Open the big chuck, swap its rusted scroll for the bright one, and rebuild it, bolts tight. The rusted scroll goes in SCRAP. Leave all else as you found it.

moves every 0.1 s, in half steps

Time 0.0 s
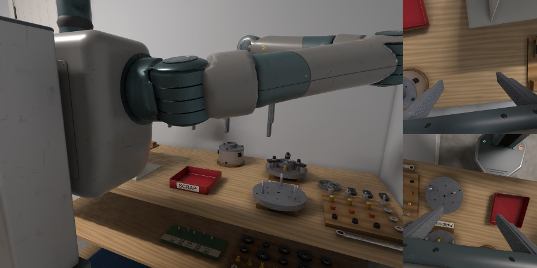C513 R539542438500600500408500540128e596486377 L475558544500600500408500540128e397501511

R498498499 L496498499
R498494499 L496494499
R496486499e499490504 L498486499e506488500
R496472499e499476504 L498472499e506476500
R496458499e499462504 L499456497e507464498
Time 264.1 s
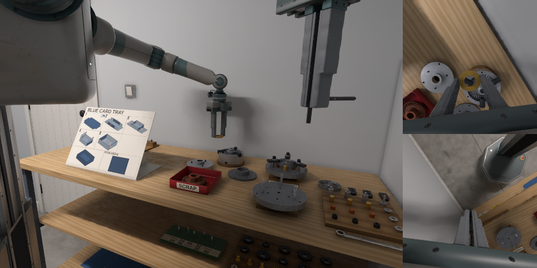C513 R540508330500600499458500591005e518445248 L525565533499600500579501561051e445470536

L591526458501514498500
L560550472501512498500
L528556487
L510550495501506498500
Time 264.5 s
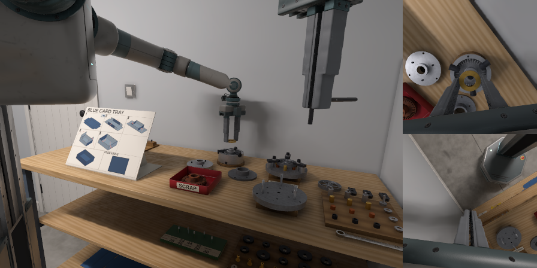C513 R540509330500600500458500591005e518445248 L538570527499600500583501555051e458476529

L501540498e516520485
L499530497
L498518499
hold
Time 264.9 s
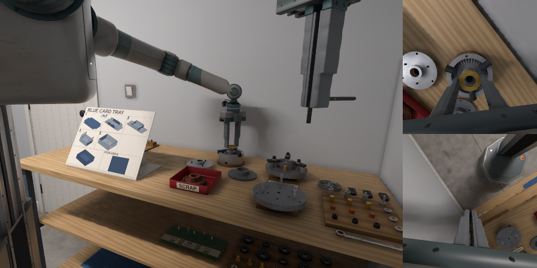C513 R540508330500600500458500591005e518444248 L539578527499600500584500554051e459478527

hold
hold
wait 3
L496496500
hold
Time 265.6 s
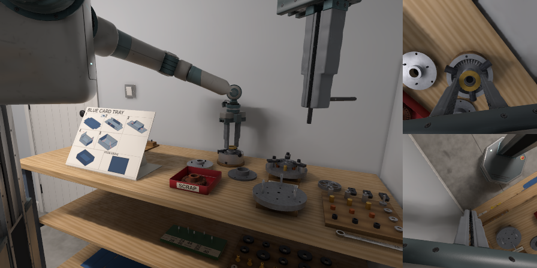C513 R540509330500600500458500591005e518444248 L539578527500600500584500554051e459479527

hold
hold
hold
L497504501
L498512499
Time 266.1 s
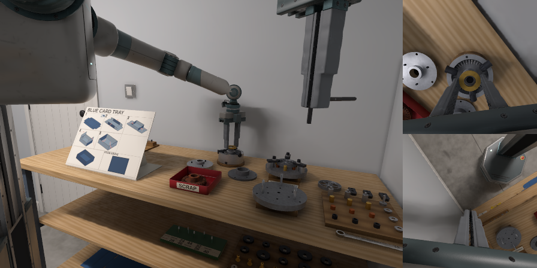C513 R540509330500600500458500591005e518444248 L538578527500600500584500554051e459479527

L498518499
L498518499
L497516501
L496512499
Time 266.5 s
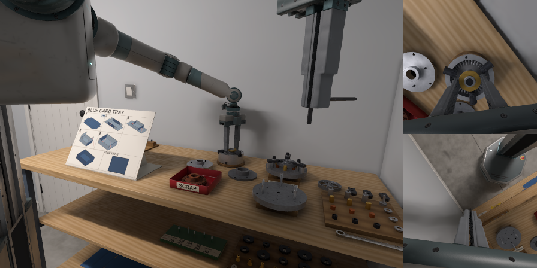C513 R540509330500600500458500591005e518444248 L539582527499600500584500554051e460481527

hold
L498502499
hold
hold
hold
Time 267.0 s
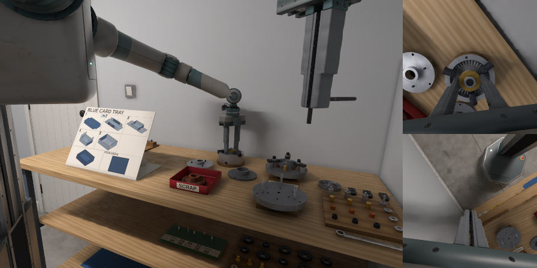C513 R540509330500600500458500591005e518444248 L538582527500600500584500554051e460481526

L498500499500500500510
L498500499498500499508
hold
hold
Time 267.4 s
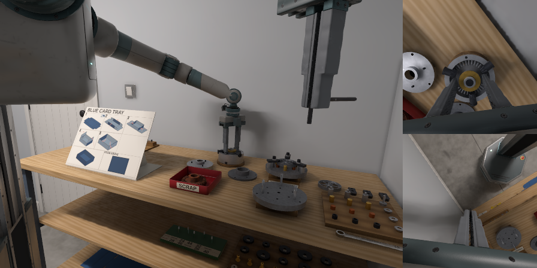C513 R540509330500600500458500591005e518444248 L539583527500600500584500554059e460481526

L496488500
L496474499
L491456496500502500500
L479444492500506500500
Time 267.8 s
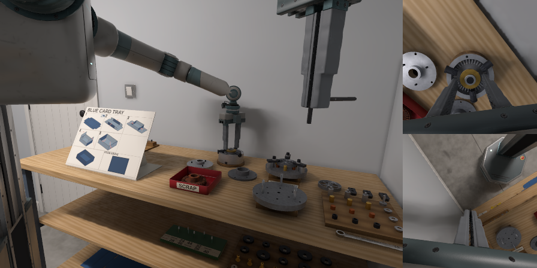C513 R540509330500600500458500591005e518444248 L538578527500600500585500553059e459480527

L451444481500510500500e458462531
L417452466500516500500e432460543
L383470453500518500507e406468550
L362490445500522500500e399480547
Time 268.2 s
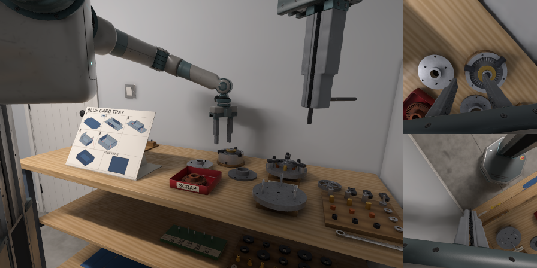C513 R540509330500600500458500591005e518444248 L524571521500600500589499545066e448473534

L359514444500522500500
L369534446499522502500
L393552455497518501500
L427562468497516501500
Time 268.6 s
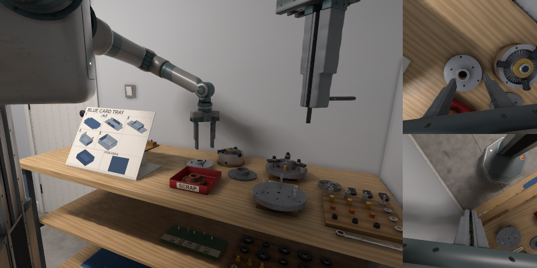C513 R540508330500600500458500591005e518444248 L503577513501600501594499534066e432473540

L458562482497510501500
L480554490499506502500
L491540495
hold
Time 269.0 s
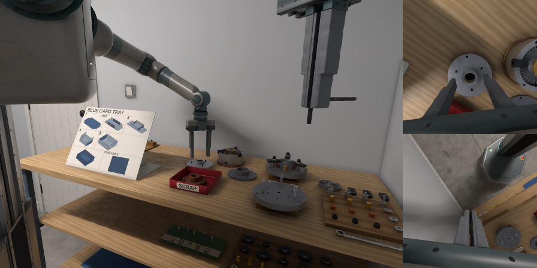C513 R540509330500600499458500591005e518444248 L500586511500600500595500531066e430478540

hold
L497500501
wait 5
L499500497
hold
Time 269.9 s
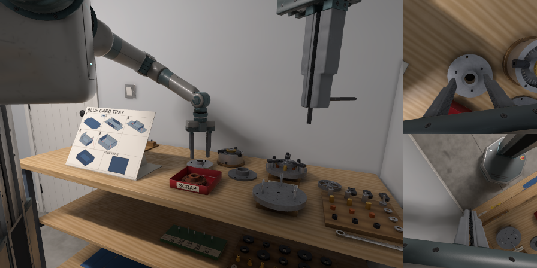C513 R540509330500600500458500591005e518444248 L500587511500600500595500531066e430478540

hold
L498518499
L498534499e515514493
L498538499e518514492
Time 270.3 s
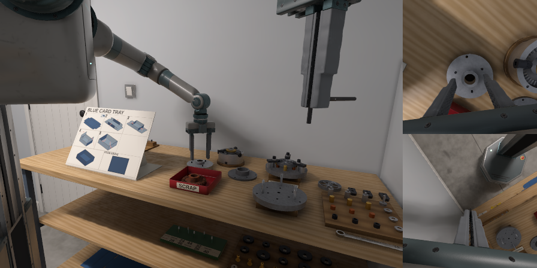C513 R540508330500600500458500591005e518444248 L500589511500600500595500531066e431480539

L500528500
L500514500
hold
hold
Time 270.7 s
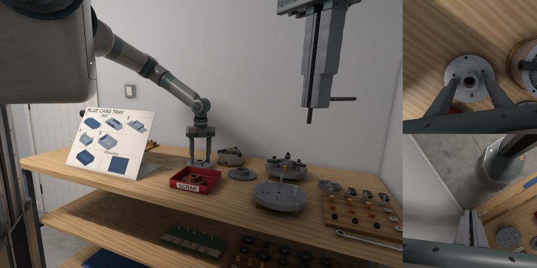C513 R540509330500600500458500591005e518444248 L500593511500600500595500531066e433481539

L496498499500500500460
L496498499500500500460
L498498499500500500460
L498498499500500500490
L498498499500500500490
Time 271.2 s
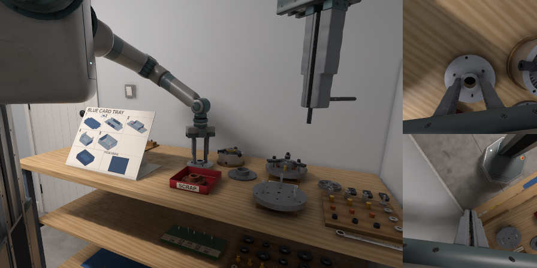C513 R540509330500600500458500591005e518444248 L500593511500600500595500531044e433481539

L498498499500500500490
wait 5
L498490499
L498482499
L498468499
L502450501500498500500
L504430500501494498500
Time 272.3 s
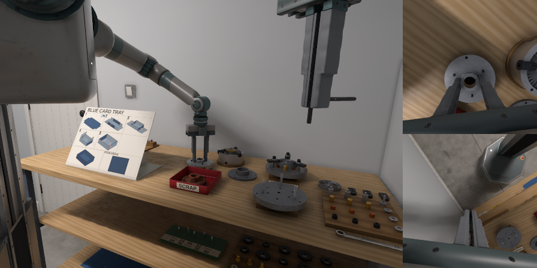C513 R540508330500600499458500591005e518444248 L500590511499600500595501531044e432480539

L512408502501492498500
L526386510501488498500
L544372519500486500500
L568374528500486500500e538448495
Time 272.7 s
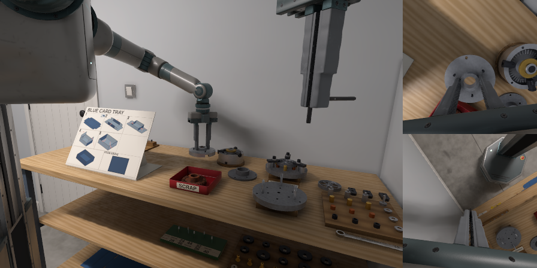C513 R540508330500600499458500591005e518444248 L504574513500600500593500537044e430473541

L593386538500486500500e556456487
L615412546501484498500e579468477
L628440551501484498500e599486465
L623484549501484498500e602506458
